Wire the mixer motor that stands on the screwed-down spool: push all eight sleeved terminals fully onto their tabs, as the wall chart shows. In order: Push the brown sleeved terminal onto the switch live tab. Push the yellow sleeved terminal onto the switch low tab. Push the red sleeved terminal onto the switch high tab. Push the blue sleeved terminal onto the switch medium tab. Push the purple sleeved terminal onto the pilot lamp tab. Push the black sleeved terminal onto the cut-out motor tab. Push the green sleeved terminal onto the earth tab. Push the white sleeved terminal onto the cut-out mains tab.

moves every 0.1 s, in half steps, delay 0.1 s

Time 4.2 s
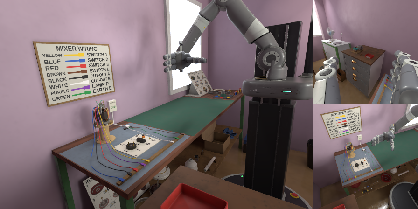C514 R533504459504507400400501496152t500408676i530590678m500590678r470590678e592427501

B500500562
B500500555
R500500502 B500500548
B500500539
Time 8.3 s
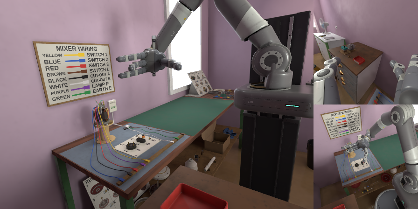C514 R496506414506523403400494493138t500418677i530623658m500579679r470623658e560426449

R496526542531486515500t500508499m500489499
R496528544531484515500t500507500m500489500
R496528546531484517500t500507500m500488500
R496530544531486517500t500507500m500487500
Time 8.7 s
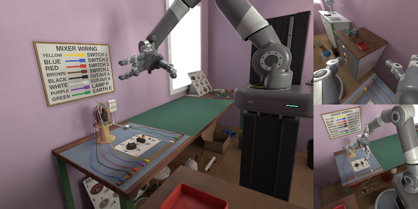C514 R495512423512543410403486480119t500425676i530623658m500568678r470623658e560426449

R498530545531486515500t500507500m500488500
R498532543531486515500t500508500m500488500
R497534540531486515500t500508499m500488499
R497534540531486515500t500509499m500488495
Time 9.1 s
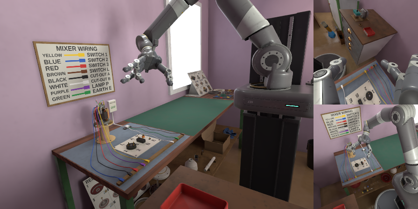C514 R495521434514566426409480464094t500434676i530623658m500552678r470623658e560425447

R499534541531486515500t500509500m500488490
R499536539531486517500t500510500m500486483
R498538534533486518500t500510500m500488487
R498538534533486516500t500510500m500489492
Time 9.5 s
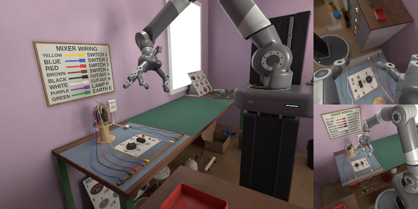C514 R494529442513581443415479452070t500443676i530623658m500536665r470623658e562423444

R499542533531486515500t500511494m500490498
R499544531531486517500t500512489m500488499
R500546527533486518500t500512485m500487500
R501546525533486516500t500513486m500489500
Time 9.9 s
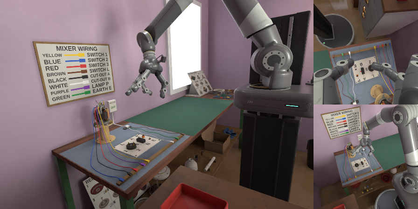C514 R494540451506594468425483436039t500459667i530623658m500521660r470623658e565421439

R502548519531486515500t500510491m500495500
R501548515531486517500t500508496m500497500
R503544507533486518500t500506499
R504536501533486518500t500505501
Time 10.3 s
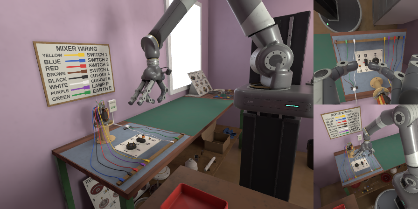C514 R493551455496600491434491425022t500470657i530623658m500515660r470623658e567419434

R502528498533486518500t500508501
R503520497529488515500t500505500m500499499
R503510495519492508500t500506498i500499500m500492496r500499500
Rt500504500i500501499m500499500r500501499
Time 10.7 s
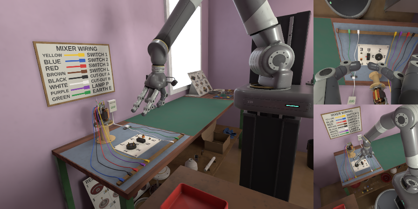C514 R494555455486599510442500419014t500476658i530623659m500514659r470623659e570417428

Rt500505500i500502498m500501501r500502498
Rt500505501
Rt500502500m500501500
Rt500506497i500501499m500491495r500501499
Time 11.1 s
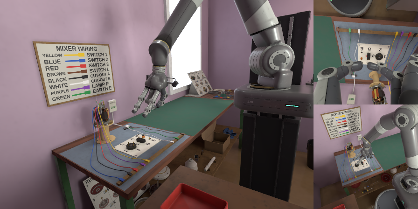C514 R494555455486599510442500419010t500481658i530622660m500514660r470622660e570417428

Rt500502500i500504496m500501500r500504496
Rt500502500m500502501
hold
hold
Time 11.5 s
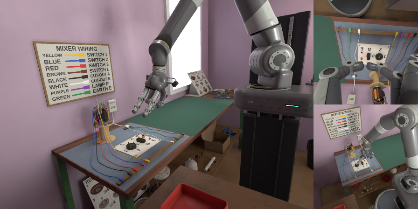C514 R494555455486599510442500419007t500483657i530621660m500513660r470621660e570417428

R514512511494500492500i500503497
R528526521487500485500
R538536529483502484500
R550544534482502481500
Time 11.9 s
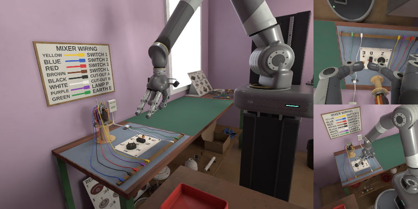C514 R499561459495600502441499419008t500483658i530620661m500514660r470621660e566419433

R557552540482500481500i500503497
R560558542484502482500
R562560543484502482500
R561560540484502482500i500503497
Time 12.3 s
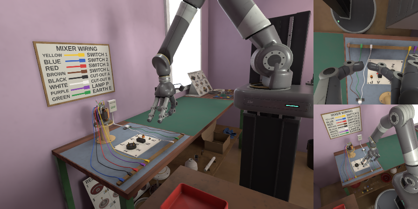C514 R511571467508599491440497420008t500483658i530619662m500514660r470621660e560424442

R557560540486502482500
R551558536486500482500i500503497
R542552530484500482500i500507494
R533546524485502484500
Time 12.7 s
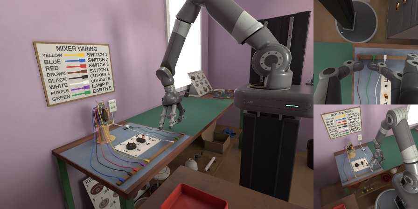C514 R525586475523595477439495421008t500483658i530618663m500514660r470621660e550437458

R521538515492502490500
R512528509
R505514503
R502504500
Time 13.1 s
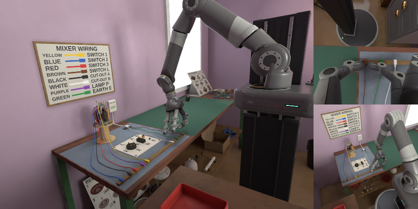C514 R528592478527592473438495421008t500483658i530625657m500514660r470621660e546443463

hold
hold
hold
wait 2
R494520499
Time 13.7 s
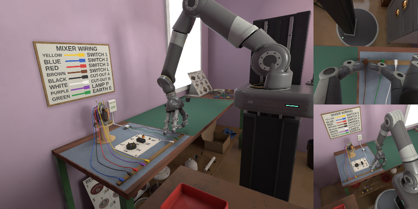C514 R528592478526593473438495421008t500483658i530625657m500514660r470621660e546442463

R490540500500502500500
R492540500
R498528502
R502516500
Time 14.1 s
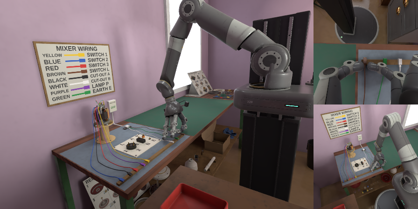C514 R527600478527592473438495422008t500483658i530625657m500514660r470621660e542448466

R500510500
hold
hold
Rt500504500m500496500r500503497
